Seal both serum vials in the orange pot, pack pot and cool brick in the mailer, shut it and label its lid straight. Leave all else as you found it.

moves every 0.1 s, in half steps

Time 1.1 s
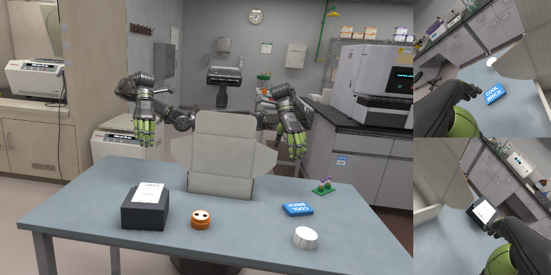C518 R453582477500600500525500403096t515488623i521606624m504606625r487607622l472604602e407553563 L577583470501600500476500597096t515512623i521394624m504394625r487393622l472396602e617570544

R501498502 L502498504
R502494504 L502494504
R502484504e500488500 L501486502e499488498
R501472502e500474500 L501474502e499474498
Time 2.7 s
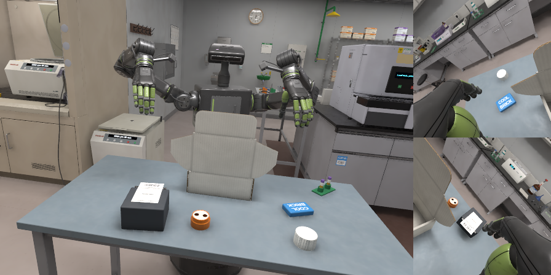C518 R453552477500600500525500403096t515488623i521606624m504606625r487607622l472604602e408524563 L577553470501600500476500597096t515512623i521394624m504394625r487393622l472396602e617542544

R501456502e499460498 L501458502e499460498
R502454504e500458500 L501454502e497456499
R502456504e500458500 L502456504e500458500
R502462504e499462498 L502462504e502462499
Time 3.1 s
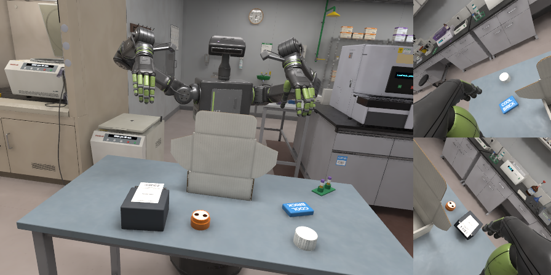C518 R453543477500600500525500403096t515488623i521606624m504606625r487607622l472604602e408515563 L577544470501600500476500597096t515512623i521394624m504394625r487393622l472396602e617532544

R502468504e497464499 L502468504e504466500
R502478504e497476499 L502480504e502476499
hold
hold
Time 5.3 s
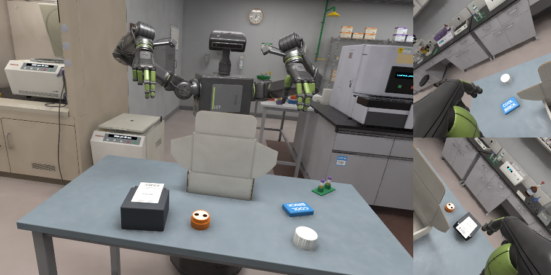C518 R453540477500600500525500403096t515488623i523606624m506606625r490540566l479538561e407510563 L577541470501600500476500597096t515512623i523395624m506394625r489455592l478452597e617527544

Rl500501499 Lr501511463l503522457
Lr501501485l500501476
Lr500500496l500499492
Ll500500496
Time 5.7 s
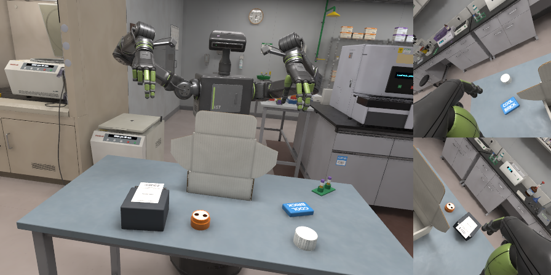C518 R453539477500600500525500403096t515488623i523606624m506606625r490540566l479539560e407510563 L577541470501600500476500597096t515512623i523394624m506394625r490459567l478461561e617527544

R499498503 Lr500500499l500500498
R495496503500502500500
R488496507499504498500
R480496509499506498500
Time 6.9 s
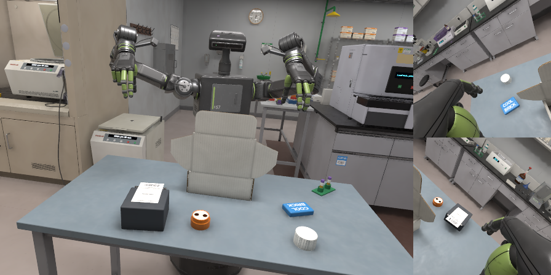C518 R435542482509600499510498400096t515488623i523606624m506606625r490540566l479539560e400522571 L577540470501600500476500597096t515512623i523394624m506394625r490460566l479461560e618527544

R468516512502506492500e484542508
R474518511502506492500e487542505
R482520509502504492500e488544499
R489522508502502492500e490548494
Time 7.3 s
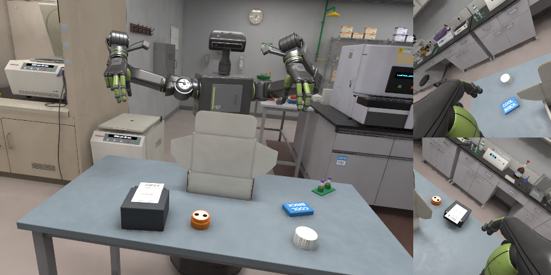C518 R430546484516599500506499400096t515488623i523606624m506606625r490540566l479539560e397531572 L577540470501600500476500597096t515512623i523394624m506394625r490460566l479461560e618527544

R497520504502500492500e493544488
R504520500503498494500e497540481
R512518498504498495500e499540473
R520514496503496496500e501540468
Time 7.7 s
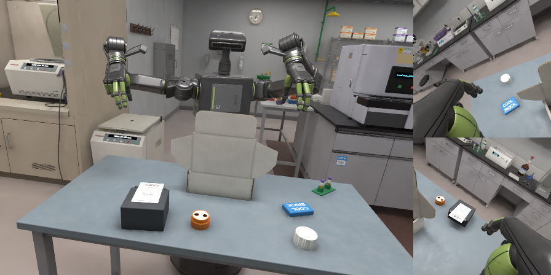C518 R431551484522598503507501400096t515488623i523606624m506606625r490540566l479539560e396541569 L577540470501600500476500597096t515512623i523394624m506394625r490460566l479461560e618527544

R526508493501494497500e504530469
R529504491502492499500e508524464
R532500492501490502500e511520460
R536494490500490504500e514514459
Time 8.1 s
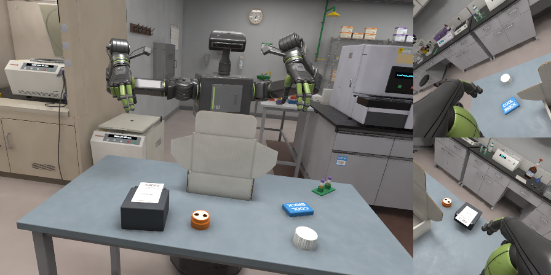C518 R437553481521598505513502401096t515488623i523606624m506606625r490540566l479539560e397546561 L577540470501600500476500597096t515512623i523394624m506394625r490460566l479461560e618527544

R536488490498492505500e513504461 Le497496499
R536484492498492505500e514496466 Le498498501
R536480495498492508500e516496467
R534476496497492511500e518488466
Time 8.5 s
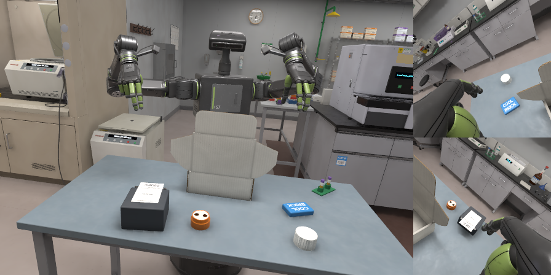C518 R445550479516599505519502402096t515488623i523606624m506606625r490540566l479539560e400546553 L577541470501600500476500597096t515512623i523394624m506394625r490460566l479461560e618527544

R532476497497494511500e516484471
R529474498497494511500e515480474
R524476499496496509500e515480476
R521476500496496509500e511484483
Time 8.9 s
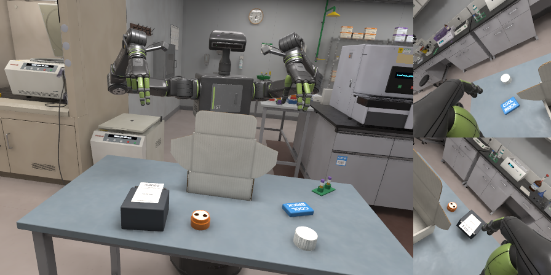C518 R450545477508600504523502403096t515488623i523606624m506606625r490540566l479539560e403542547 L577540470501600500476500597096t515512623i523394624m506394625r490460566l479461560e618527544

R519476501496496509500e510482485
R514478501496498509500e510482488
R513480502498500508500e508488489
R509484504498500505500e507488492
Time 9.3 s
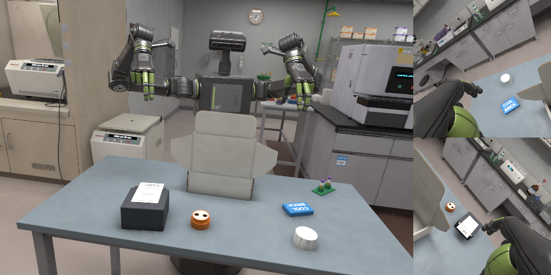C518 R453541477502600501524501403096t515488623i523606624m506606625r490540566l479539560e405539544 L577540470501600500476500597096t515512623i523394624m506394625r490460566l479461560e618527544

R508488502497498504500
R505492502
R504494503499500503500
hold
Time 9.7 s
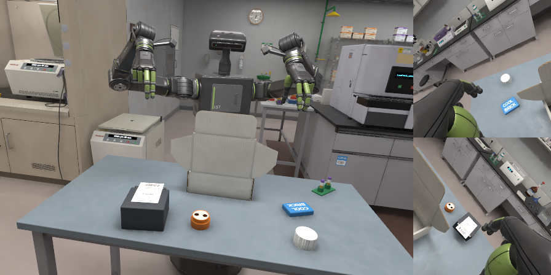C518 R453540477500600501525501403096t515488623i523606624m506606625r490540566l479539560e406537543 L577540470501600500476500597096t515512623i523394624m506394625r490460566l479461560e618527544

hold
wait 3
R503496505
hold
R503496505
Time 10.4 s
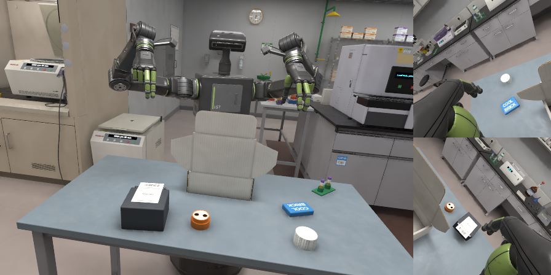C518 R453540477500600501525501403096t515488623i523606624m506606625r490540566l479539560e406537543 L577540470501600500476500597096t515512623i523394624m506394625r490460566l479461560e618527544

hold
hold
L524512507
L549528512
L572540516
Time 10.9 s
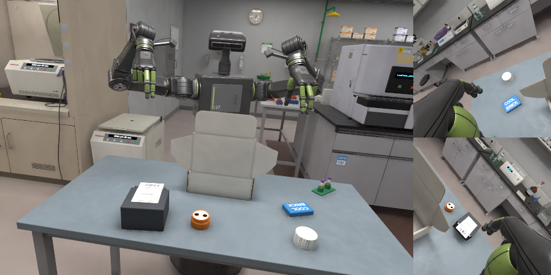C518 R453540477500600501525501403096t515488623i523606624m506606625r490540566l479539560e406537543 L582544471501600500476500597096t515512623i523394624m506394625r490460566l479461560e622530546

L585548519
L587552519
L585550520
L585550520
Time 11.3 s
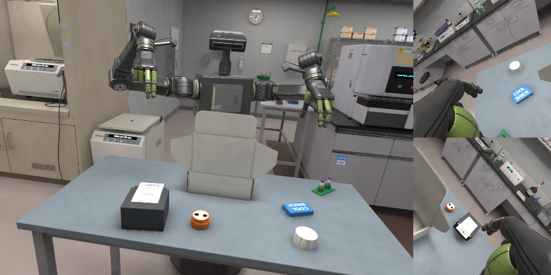C518 R454540477500600501525501403096t515488623i523606624m506606625r490540566l479539560e406537543 L601555475501600500476500597096t515512623i523394624m506394625r490460566l479461560e635539555

R499498503 L585552520
L577546518
L569540515
L554530512
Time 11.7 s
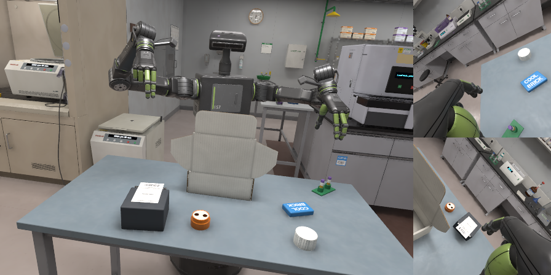C518 R453540477500600501525501403096t515488623i523606624m506606625r490540566l479539560e406537544 L618566478501600501476500597096t515512623i523394624m506394625r490460566l479461560e644546564

L535520511e516508526
Re500498500 L517508507
hold
L501496502
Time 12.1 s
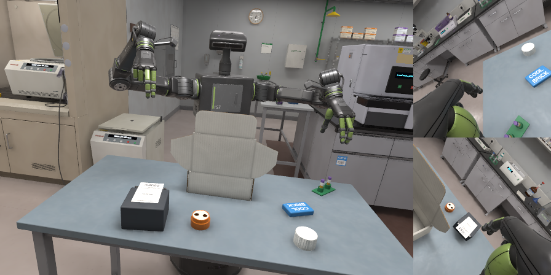C518 R454539477500600500525501403096t515488623i523606624m506606625r490540566l479539560e406537544 L622568479501600501476500597096t515512623i523394624m506394625r490460566l479461560e646546568

hold
hold
hold
L500496504
L500494504
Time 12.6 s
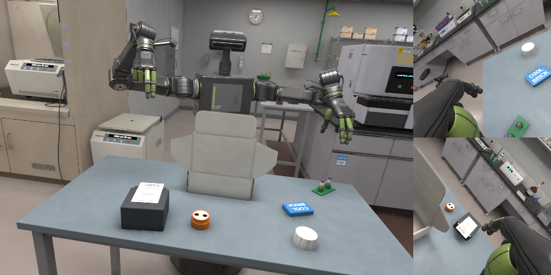C518 R453540477500600501525501403096t515488623i523606624m506606625r490540566l479539560e406537544 L623568479501600501476499597096t515512623i523394624m506394625r490460566l479461560e647546568

hold
hold
hold
B501497505
B504490518
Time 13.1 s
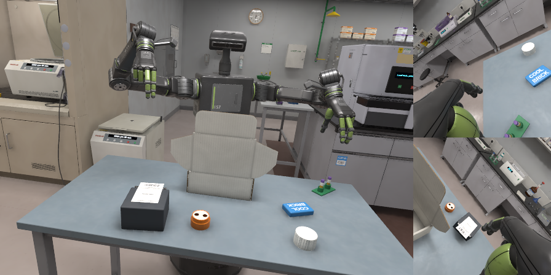C518 R454540477500600501525501403096t515488623i523606624m506606625r490540566l479539560e406537543 L623568479501600501475499597096t515512623i523394624m506394625r490460566l479461560e646546568

B509480535
B513472550
B515468559
B515467559
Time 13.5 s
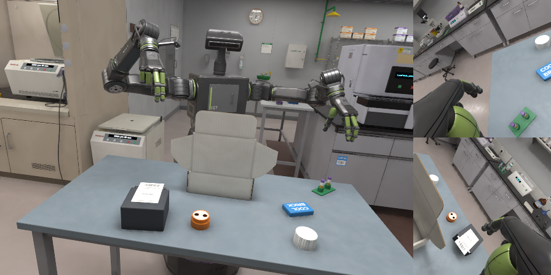C518 R463540461500600501539501408096t515488623i523606624m506606625r490540566l479539560e407537520 L630568486501600501462499593096t515512623i523394624m506394625r490460566l479461560e641546577

B513470553
B510478540
B505489522
hold
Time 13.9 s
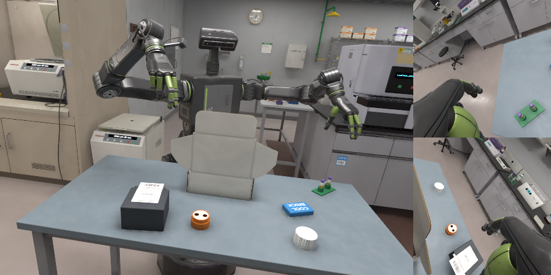C518 R473540446500600501550501413096t515488623i523606624m506606625r490540566l479539560e410537499 L635568493501600501451499587096t515512623i523394624m506394625r490460566l479461560e636546586

hold
hold
hold
hold
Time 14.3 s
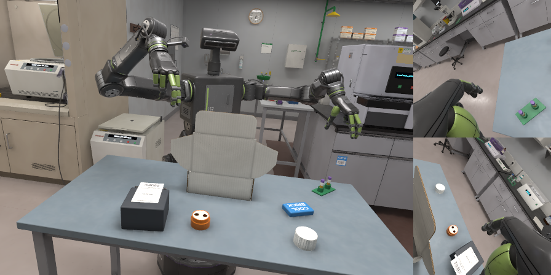C518 R474539448499600500550501413096t515488623i523606624m506606625r490540566l479539560e410537499 L636568494500600501451500587096t515512623i523394624m506394625r490460566l479461560e636546586

hold
hold
hold
hold
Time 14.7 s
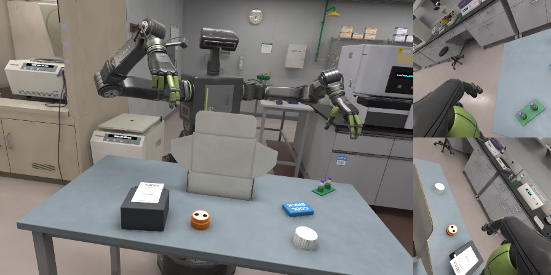C518 R473540447499600501550501413096t515488623i523606624m506606625r490540566l479539560e410537499 L636568493501600501451499587096t515512623i523394624m506394625r490460566l479461560e636546586

hold
R509520491500494500500t500511501i500487501m500488500
R519544476500486500500
R527564465500478500500t500507501i501494500m500489500
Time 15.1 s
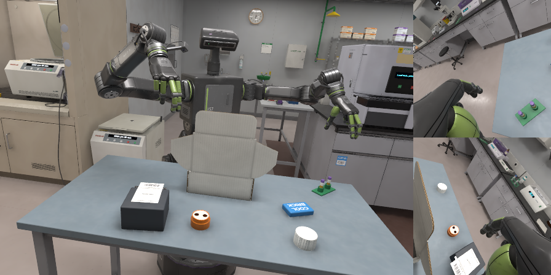C518 R475545445499600501554501416084t515497624i523594626m506597625r490540566l479539560e410539499 L636568494501600501451500587096t515512623i523394624m506394625r490460566l479461560e636546586

R530574459500474500500t500505500i501498500
R531580456500474500500t500505501i500498500m500499500
R531578456499474498500t500503500i500498500m500499500
R531578456499472498500t500503500i500498500m500497500
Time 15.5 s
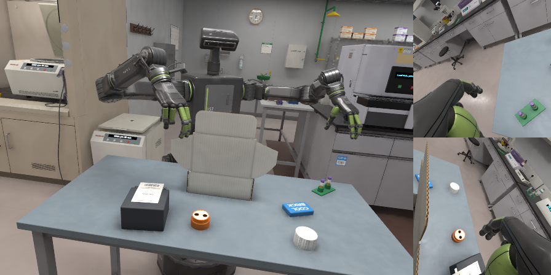C518 R482562435499600501569501428076t515502625i524592625m506593625r490540566l479539560e412543496 L636568494501600501451499587096t515512623i523394624m506394625r490460566l479461560e636546586

R534580457499472498500t500498500i499500500m501500500
R535580459497474499500t500499500i500501500e529512478
R538580462497474499500i500501500m500501500e537516471
R539578463499474498500e545522469
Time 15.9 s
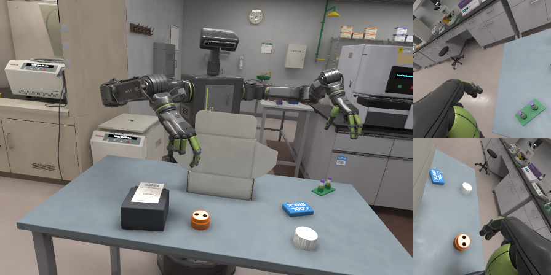C518 R489580425500600500583500444076t515501625i524592625m507592625r490540566l479539560e418547491 L636568494501600501451499587096t515512623i523394624m506394625r490460566l479461560e636546586

R543582466500474500500
R545580469500474500500
R547576473499474498500
R545568478497478499500
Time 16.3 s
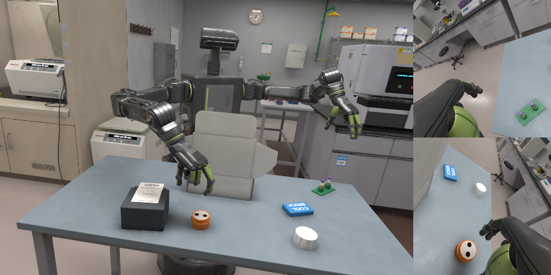C518 R498599417500600501592500461076t515501625i524592625m506592625r490540566l479539560e431553484 L636568494501600501451499587096t515512623i523394624m506394625r490460566l479461560e636546586

R540560486497482499500
R531544490499486498500
R521530493500490500500
R511514499498494501500
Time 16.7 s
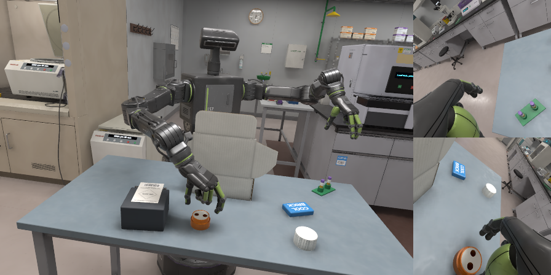C518 R505609414500600500596500471076t515501625i524592625m506592625r490540566l479539560e441559481 L636568494500600501451499587096t515512623i523394624m506394625r490460566l479461560e636546586

hold
hold
R498496501
hold
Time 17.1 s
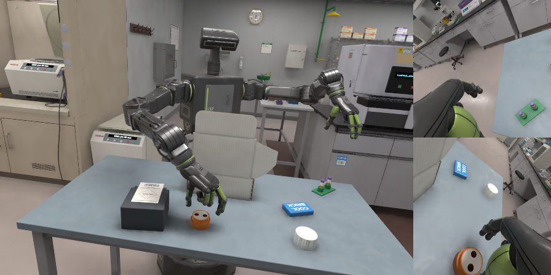C518 R506610414500600500596500473076t515501625i524592625m506592625r490540566l479539560e441559481 L636568494501600501451499587096t515512623i523394624m506394625r490460566l479461560e636546586

R499506503i500499500m500499500
R496522502t500505500i500497500m500497500r500500499l500500499
R494536501t500500499i500499500m500499500r499500500l500499500
R494542501t500505500i500497500m500497500r500500499l500500499
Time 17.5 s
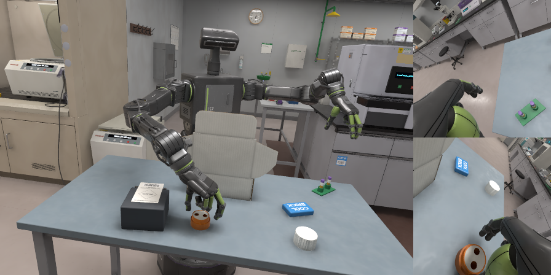C518 R505615414500600500596500472071t515504625i524590625m506590625r490540565l479539559e441561481 L636568494500600501451499587096t515512623i523394624m506394625r490460566l479461560e636546586

R496538500t500501500i500498500m500499500r500500501l501500500e509512500
R496530500t499500500i500499500
R496518502t500499500i500501500l500500501
Rt500499500
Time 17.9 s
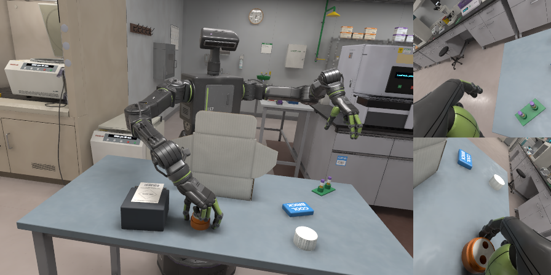C518 R504622413500600500596500472070t515504624i524589625m506589625r490540566l479539559e442563481 L636568494500600501451499587096t515512623i523394624m506394625r490460566l479461560e636546586

hold
Rt500504500i500495500m500495500
hold
Rt500504500i500495500m500495500
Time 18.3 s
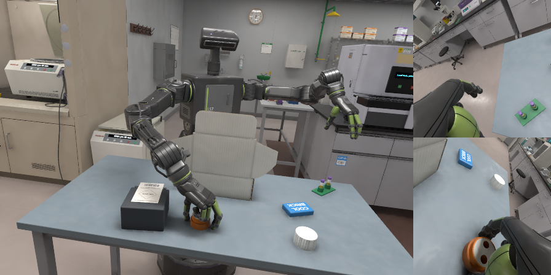C518 R504622413500600500596500472064t515507625i523586625m506586625r490540566l478539560e442564481 L636568494500600501451499587096t515512623i523394624m506394625r490460566l479461560e636546586

Rt500504500i500495500m500495500
Rt500504500i500495500m500495500
Rt500504500i500495500m500495500
Rt500504500i500495500m500495500
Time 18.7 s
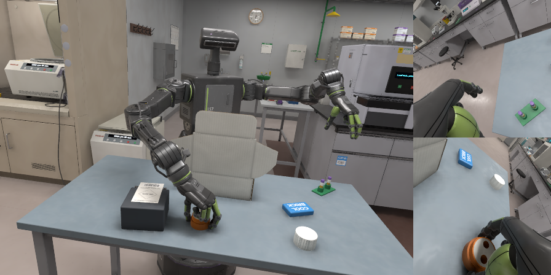C518 R504622413500600500596500472055t515511625i524581625m506580626r490540566l478539560e442564481 L636568494500600501451499587096t515512623i523394624m506394625r490460566l479461560e636546586

Rt500499500i501500500m500495500
Rt500503500i500499500m500499500r500500499
Rt500509500i499497500m500498499r500500498l501500498
Rt501515498i499494499m500496498r500500497
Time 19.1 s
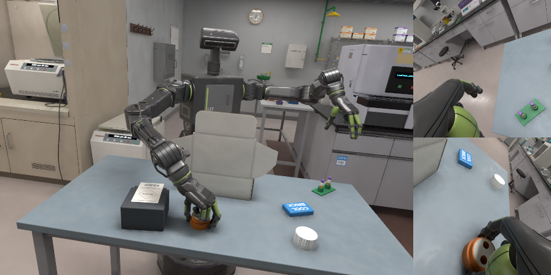C518 R504622413500600500596500472052t515511625i524580626m506579626r490540565l479539559e442564481 L636568494500600501451499587096t515512623i523394624m506394625r490460566l479461560e636546586

Rr500500497l501500497
R501492502i500493499m500493498r500500497
R501468502t500512499r500500497l501500497
R504440503m500493499r500500497
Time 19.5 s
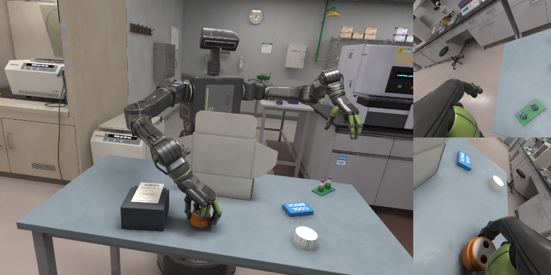C518 R504618413500600500596500472051t515512624i524579625m506578625r490540561l479539555e442563481 L636568494500600501451499587096t515512623i523394624m506394625r490460566l479461560e636546586

R515416503r500500497l500500498
R532406505500502500500t501513499r500501497l500500498
R551408507
R563414512500502500500r500501498l500501498e539460488
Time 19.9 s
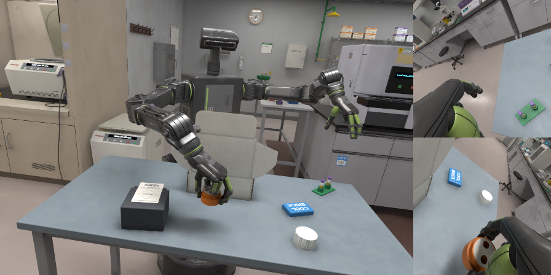C518 R513599414500600500596500471051t515512624i524579625m506578625r490541558l479539553e444555479 L636568494501600501451499587096t515512623i523394624m506394625r490460566l479461560e636546586

R569418520500502500500e538456491
R569420527500504500500
R570422533r499501499l500501499
R568428539500502500500
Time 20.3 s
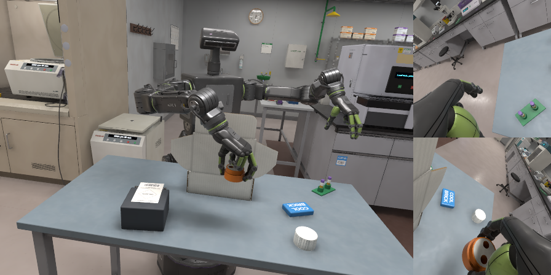C518 R528583419500600500595500470051t515512624i524579625m506578625r490541557l478541552e452546477 L636568494500600501451499587096t515512623i523394624m506394625r490460566l479461560e636546586

R570432542500502500500
R574436547500502500500r500501499l500501499
R576442550500502500500e548464502
R578448554500504500500e550464505
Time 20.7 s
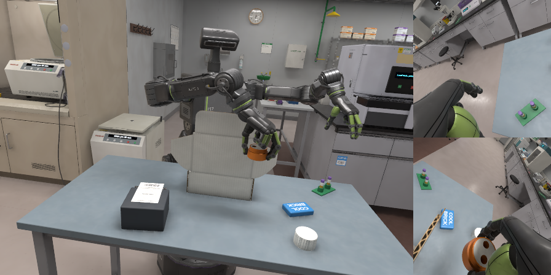C518 R545569428500600500595500468051t515512624i524579625m506578625r490542556l478542551e461539477 L636568494500600501451499587096t515512623i523394624m506394625r490460566l479461560e636546586

R577456556e553470506
R580466562500502500500
R580478562499504498500
R583496562499504498500
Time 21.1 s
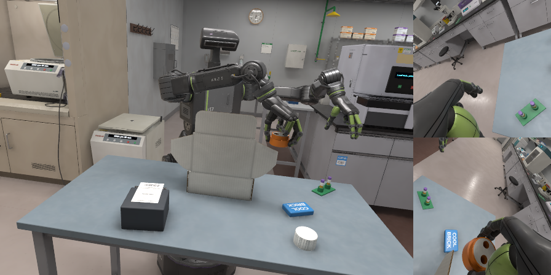C518 R564564441500600500594500465051t515512624i524579625m506578625r490542556l478542551e473534478 L636568494500600501451499587096t515512623i523394624m506394625r490460566l479461560e636546586

R580514562
R577530561500504500500e557500513
R570548556
R563558550499504498500
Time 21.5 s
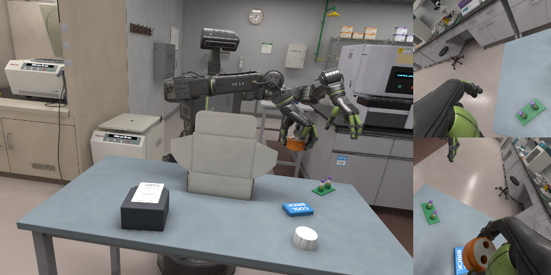C518 R581572453500600500593500463051t515512624i524579625m506578625r490542556l478542551e485534481 L636568494500600501451499587096t515512623i523394624m506394625r490460566l479461560e636546586

R555572543
R547580538500502500500
R541586535500502500500
R538590530499504498500e536536513
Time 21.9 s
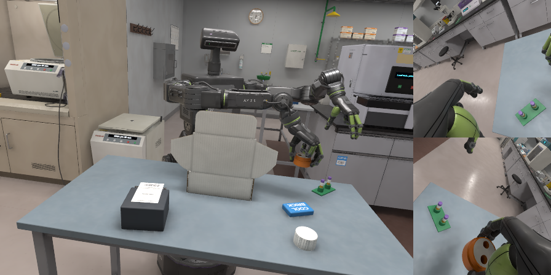C518 R591588460500600500592500462051t515512624i524579625m506578625r490542556l478542551e494542482 L636568494500600501451499587096t515512623i523394624m506394625r490460566l479461560e636546586

R535594527
R528592523499502498500
R518590517500502500500
R510582510
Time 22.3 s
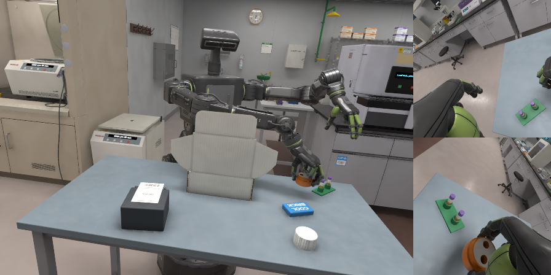C518 R599612466500600500591500460051t515512624i524579625m506578625r490542556l478542551e501552485 L636568494500600501451499587096t515512623i523394624m506394625r490460566l479461560e636546586

R503566505
R499548503
R497530499
R496518502
